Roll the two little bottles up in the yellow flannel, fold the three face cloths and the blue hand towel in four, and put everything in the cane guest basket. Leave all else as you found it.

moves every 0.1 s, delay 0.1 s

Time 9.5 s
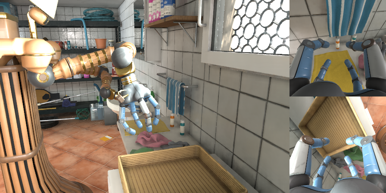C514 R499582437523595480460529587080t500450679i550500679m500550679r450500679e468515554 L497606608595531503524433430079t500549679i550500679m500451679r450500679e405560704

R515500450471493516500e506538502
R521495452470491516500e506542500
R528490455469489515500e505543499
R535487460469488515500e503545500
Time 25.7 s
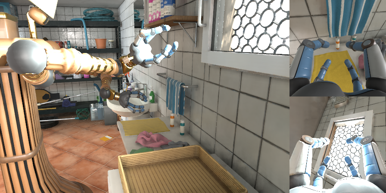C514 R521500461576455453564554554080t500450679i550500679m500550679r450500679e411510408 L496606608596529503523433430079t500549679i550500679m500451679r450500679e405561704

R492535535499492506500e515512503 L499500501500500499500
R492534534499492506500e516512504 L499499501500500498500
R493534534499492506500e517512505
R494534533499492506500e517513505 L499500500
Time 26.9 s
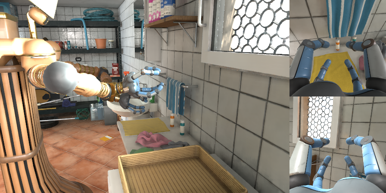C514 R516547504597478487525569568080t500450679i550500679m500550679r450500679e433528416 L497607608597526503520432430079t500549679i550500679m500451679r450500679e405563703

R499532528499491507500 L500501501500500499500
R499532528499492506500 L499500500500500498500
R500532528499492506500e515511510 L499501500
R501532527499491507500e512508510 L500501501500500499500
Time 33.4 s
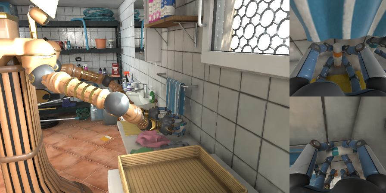C514 R561635574588521543456569557041t500472680i531500680m500532680r469500680e468563462 L548636610598521503517431430041t500529680i531500680m500468680r469500680e419576681

Rt500507494i489501492m502487492r511499492 Lt500493495i487501493m499511493r512499493
Rt500511493i483502489m502482489r516499490 Lt500488492i482501489m498517489r518498489
Ri484503492m503484492r514499493 Lt500489494i483502491m498516491r517498491
Ri485504493r512498495 Li485505493m496514493r514496493
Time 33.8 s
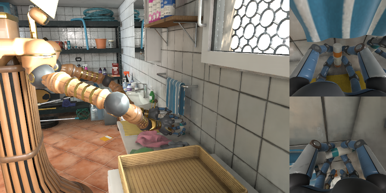C514 R561635574588521543456569557034t500475677i528498677m498528678r473501677e468563462 L548636610598521503517431430035t500527677i527497678m502472678r473502678e420576681

Rt500507497r512497495 Li486505493
Ri485505493m504485493 Li486506493
Rr512496495
hold
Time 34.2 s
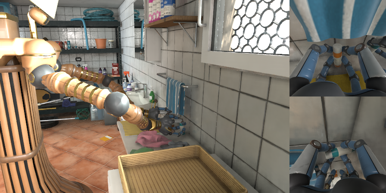C514 R561635574588521543456569557034t500475677i528498677m498528678r473501677e468563462 L548636610598521503517431430035t500527678i527498678m502472678r473502678e419576681

Ri485506493m505485493
Li486507492m495514493r514494493
hold
Rt500508496i485506493m506485492r512496494 Li486508493m494514493
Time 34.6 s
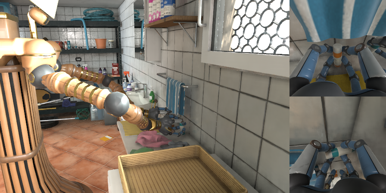C514 R561635574588521543456569557034t500475677i528498677m498528678r473501677e468563462 L548636610598521503517431430035t500527678i527498677m502472678r473502678e419576681

hold
hold
R498497501i485507492m507485492r511495494 L498496501
R497494500 L497494501i486509493m493514493r514493493
R495491499 L495492500
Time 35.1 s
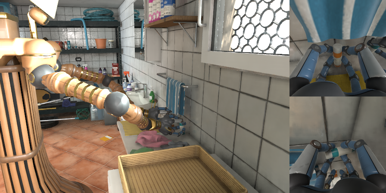C514 R560635574588521543456569557034t500475677i528498677m498528678r474501677e468562462 L548635610598521503517431430035t500527678i528498677m502472678r473502678e419575681

R491489497 L490489500
R480486492i484508492m508485492r511494495 L479486499
R471483486 L467485498i485502493m498514493r515498493
R464481482e490486476 L460485498
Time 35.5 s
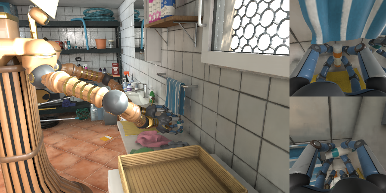C514 R553629570588521543456569558034t500475677i528498677m498528678r473501677e466558455 L539630609598521503517431430035t500527678i528498677m502472678r473502678e417573686

R462482482e489486476 L458486499
R467486485500501501500i485509492m509484492e491489482 L463489501499499500500
R474490490501503503500 L471491503497497502500
R479493495503505506500 L478493505494494504500
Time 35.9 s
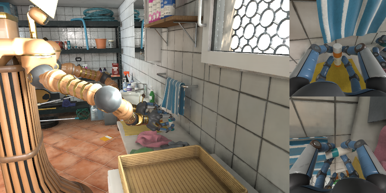C514 R540623564588522542455568558034t500475677i528499677m498528678r473501677e462553447 L525625609597522504518430431035t500527677i527497677m502472677r473502678e412572692

R483493498505508509500 L481493507492492506500
R484493501505509510500t500507497i485510493m510485492r510493496 L482493507491491507500
R484493503505509511500 L483493509491490507500
R485493505505510511500 L484494510491490507500
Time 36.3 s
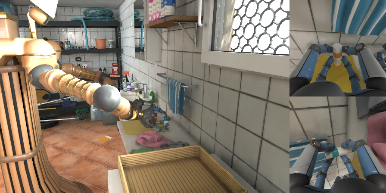C514 R532621562589532533454558568034t500475677i528499677m498528678r473500677e461552446 L517622612594532512533425443035t500527677i527497677m502472677r473502678e409573696

R485494506505510511500 L485494510490490507500
R485494507505509511500 L486494511490490507500
R486494507505509510500 L487494512491490507500
R487494508505509510500 L487495512491491507500
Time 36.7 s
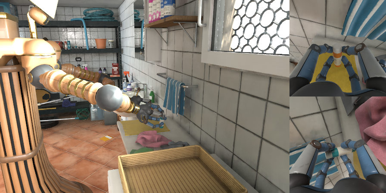C514 R526619564586544524456544578034t500475677i529499677m498528678r473500677e463552449 L510621617588544519548422460035t500527677i527497677m502472677r473502678e406575697

R487495509505509511500e509501517 L487495512491491507500
R487495510505509511500e509501517 L488495512491490507500
R487495511504509511500e508506516 L489495512491490507500
R488495511504509511500e507510517 L489495512491491507500
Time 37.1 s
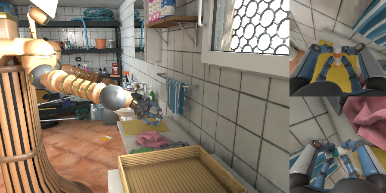C514 R520618568580558515462529588034t500475677i529499677m498528678r473500677e467554456 L504619623578558524562424481035t500527677i527497677m503472677r473502678e403578699

R488495511505509510500e507508517 L488496511491491507500
R488496511505510510500 L489496511491491507500
R489496511505509511500 L490496511491490508500
R489496511505509511500 L490496509491490508500
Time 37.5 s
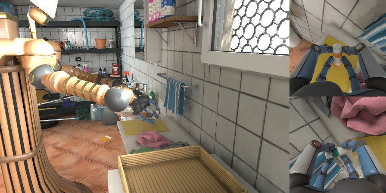C514 R515617572572568510470518594034t500475677i529499677m498528678r473500677e469557461 L500618628569568525571429498035t500527677i527497677m503472677r473502678e401580700

R489497509505509511500 L490497507491491507500
R488497509505509511500 L490497507491491507500
R489497509505509510500 L490497506491491507500
R489498509504509510500 L491498504491491507500
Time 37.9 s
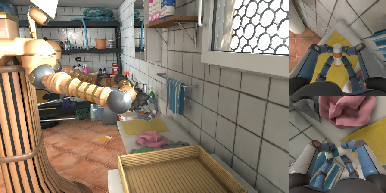C514 R510616577559580506483505598034t500475677i529499677m498528678r473500677e471562468 L495617631556580523577440521035t500527677i527497677m503472677r473502678e399584699

R489498507504509511500r510492495 L491498503491491507500
R488498506505509511500 L491499502491490507500
R488499506505509510500 L491499500491491507500e503499498
R488500505505509510500 L490499499491491507500e503490503
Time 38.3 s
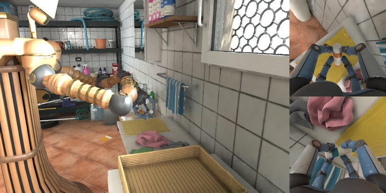C514 R504616579546589505497496600034t500475677i529499677m498528678r473500677e471567473 L491618632544588518579453540035t500527677i527497677m503472677r473502678e399586698

R487501504505509511500 L489500500491491507500e502486506
R486502504505509511500 L489502500490491508500e501487507
R486503504505509510500 L489503499490491508500e500488507
R487504504505509510500e497511504 L489503499491491507500e499488507
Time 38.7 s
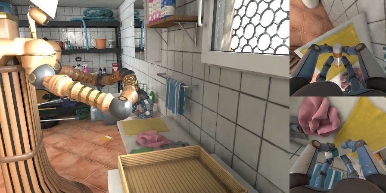C514 R498618581532595507512489599034t500475677i529499677m498528678r473500677e470573475 L486619631531594510576469557035t500527677i527497677m503472677r473502678e399580701

R487505504505509511500e499503501 L489504499491491507500e498489508
R486506504505509511500e501498499 L489505499490491507500e497491507
R487507503505509511500e498504499 L489506499490491508500e495501504
R488508504505509511500e495513500 L490506499490491508500
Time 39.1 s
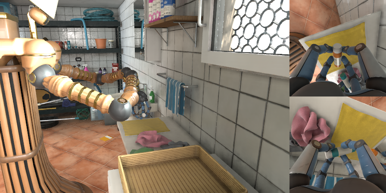C514 R492621583517598511528485595034t500475677i529499677m498528678r473500677e470574475 L481622630520598500570486570035t500527677i527497677m503472677r473502678e397577704

R489509504505509511500 L491507499490491507500
R491510504505509511500 L492509499491491507500
R492510505506509511500 L493509499491491507500
R493510506506508510500 L495510500491491507500
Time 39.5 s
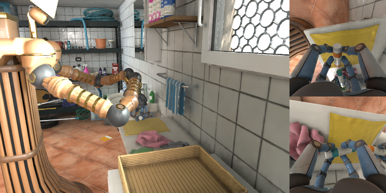C514 R488626586502599517544484588034t500475677i529499677m498528678r473500677e466583475 L477626630510599488560504580035t500527677i527497677m503472677r473502678e394584703

R494512506505508509500 L496511500491492507500
R495515506503505506500 L497514498494495504500
R496518507 L497518495
R496520507 L498520494
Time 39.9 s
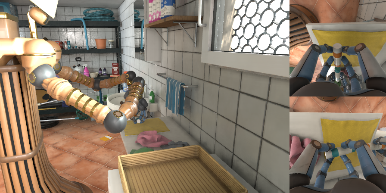C514 R486631588495597522552484584034t500475677i529499677m498528678r473500677e463588476 L476631629505598480552515584035t500527677i527497677m503472677r473502678e391589702

R497519505e498507504 L500519494
R497515504 L500515495
R498509503 L500510497
R498504501t500508496r509492495 L499504499500500500500
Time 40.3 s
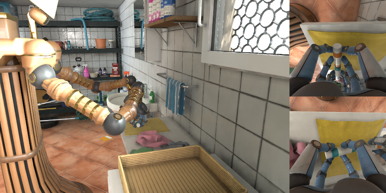C514 R485640591495597522552484584034t500475677i529499677m498528678r473500677e462593477 L477640627505598480552515584035t500527677i527497677m503472677r473502678e390594700

hold
hold
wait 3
R500500499 L500499499
hold
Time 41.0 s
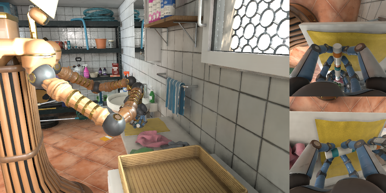C514 R485640591495597522552484584034t500475677i528499677m498528678r473500677e462593477 L477640626505598480552515584035t500527677i527497677m503472677r473502678e390595699

L499499499
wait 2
R499499500
R499500500 L499500500
R499501500 L499501499
R499502500 L499503499
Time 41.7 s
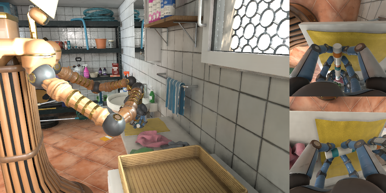C514 R485640591495597522552484584034t500475677i528499677m498528678r473500677e462593477 L477640626505598480552515584035t500527677i527497677m503472677r473502678e390595699

R499503500 L499504499
R499504500 L499504499
R499505500 L500504499
R499505500 L500505499
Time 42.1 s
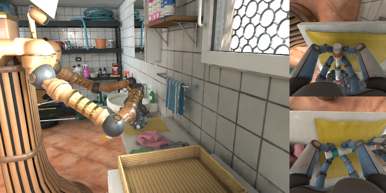C514 R485642591495597522552484584034t500475677i528499677m498528678r473500677e461594477 L476642626505598480552515584035t500527677i527497677m503472677r473502678e390596699

R499504500 L499505499e501499500
R499504500 L499504499
R499503500 L499502500
R499502500 L499502500
